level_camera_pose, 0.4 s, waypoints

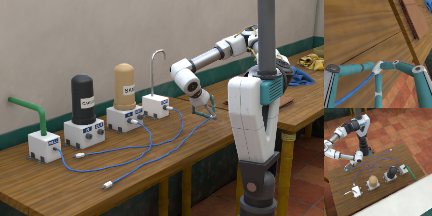R 224 699 2029, 41 69 59, 91 -36 -21, 15, tips 0 -14 199, 10 6 198, -13 9 199. Camera 758, 0 31 95, 100 0 0
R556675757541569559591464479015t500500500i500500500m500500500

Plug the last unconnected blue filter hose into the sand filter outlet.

R554674757540569561591463481000t500510497i492496497m511489495
